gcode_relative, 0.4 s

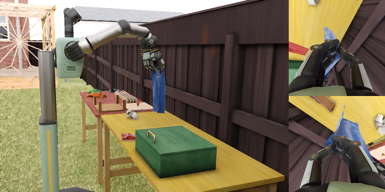R 728 -73 460, 31 0 -95, -60 77 -20, 0, tips 0 -11 144, 23 -2 145, 0 7 149, -23 -2 145. L 725 110 456, 30 1 -95, 90 34 29, 0, tips 0 7 146, 23 -3 146, 0 -10 149, -23 0 146. Base. Camera -101 -2019 634, 33 93 -18, 94 -34 1

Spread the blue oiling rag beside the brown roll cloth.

T1 G91 G1 X0.0 Y0.0 Z0.0 A0.0 B0.0 C0.0 S0.0
T2 G91 G1 X0.6 Y0.2 Z0.4 A0.0 B0.0 C0.0 S0.2
